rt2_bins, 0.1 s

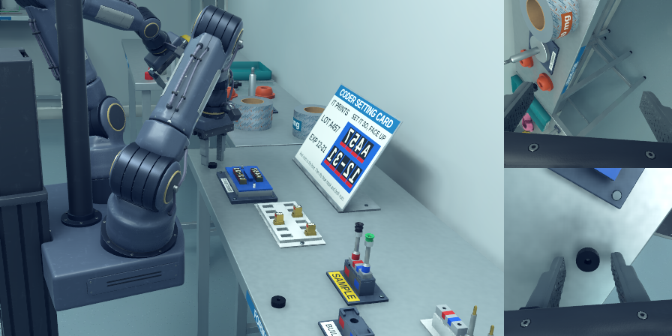R 356 163 25, 0 0 -100, -93 -36 0, 46. L 349 409 208, 58 41 -71, -74 -11 -66, 110. Base. Camera -262 -1289 602, 42 83 -36, 90 -44 4

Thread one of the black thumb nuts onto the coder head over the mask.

0 128 128 127 128 128 128 148 128 128 128 128 128 128 0 128 128 128
